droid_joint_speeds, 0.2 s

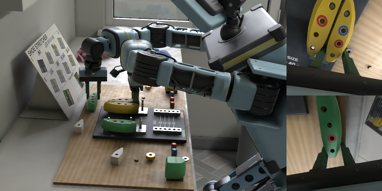R joints 122 27 -92 68 90 -87 -59, 639 -201 29, 0 1 -100, 99 17 0, 32. L joints 132 -4 -100 82 -79 81 94, 461 -100 54, -1 -1 -100, 17 -99 0, 41. Torso joints 325. Base. Camera 379 1466 757, 3 -92 -39, -100 -5 3

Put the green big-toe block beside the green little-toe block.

[0.07, -0.01, 0.02, 0.01, 0.01, -0.10, 0.02, 0.77, 0.00, 0.00, 0.00, 0.01, 0.00, 0.00, 0.00, 0.62, 0.000, 0.000, 0.000, 0.00]
